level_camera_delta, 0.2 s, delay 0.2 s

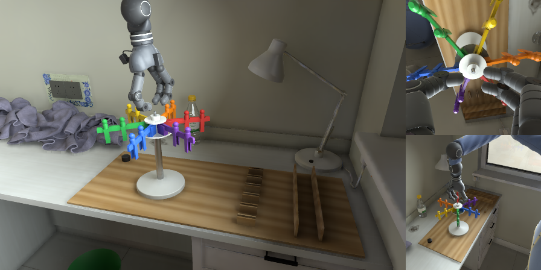R -146 270 804, 10 100 1, 47 -5 88, 32, tips 0 -28 159, 15 26 160, -15 26 160. Base. Camera 558, -1 41 91, 100 1 0

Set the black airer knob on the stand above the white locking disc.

R500486500500500500501t500500500i500500500m500500500 B500500500
